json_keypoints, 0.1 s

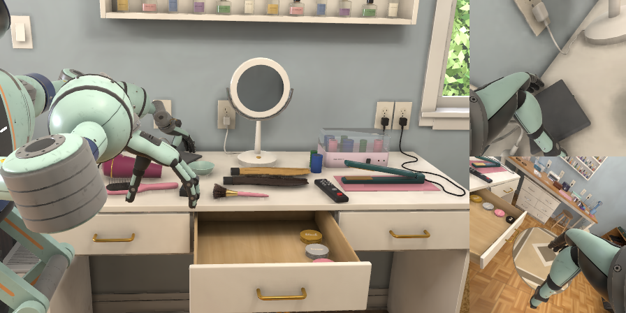R 431 -95 983, 1 1 -100, 100 -7 1, 96, tips 15 -12 123, 21 106 124, 4 106 125, -13 107 122. L 437 809 767, 4 -2 -100, -55 -84 0, 96, tips 15 25 116, 21 -119 116, 4 -120 117, -12 -120 114. Camera 501 -935 1336, 7 95 -31, 100 -7 2
{"right": {"points": [430.5, -95.9, 1102.5, 373.4, -90.5, 982.2, 489.1, -99.0, 982.8], "thumb": [14.9, -12.1, 123.1], "index": [21.1, 105.7, 124.2], "middle": [4.0, 106.3, 125.3], "ring": [-12.5, 106.7, 121.6]}, "left": {"points": [431.9, 812.1, 887.2, 405.4, 760.7, 767.1, 468.7, 857.9, 767.5], "thumb": [15.2, 25.2, 115.6], "index": [20.9, -119.3, 115.9], "middle": [3.9, -119.8, 116.9], "ring": [-12.4, -120.0, 113.5]}}

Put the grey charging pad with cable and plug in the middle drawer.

{"right": {"points": [430.4, -95.8, 1102.6, 373.2, -90.5, 982.3, 488.9, -99.0, 982.9]}, "left": {"points": [432.0, 812.3, 878.3, 405.7, 760.9, 758.1, 468.8, 858.2, 758.7], "thumb": [15.1, 26.0, 115.8], "index": [20.9, -118.7, 115.6], "middle": [3.9, -120.5, 116.9], "ring": [-12.3, -120.2, 113.5]}}
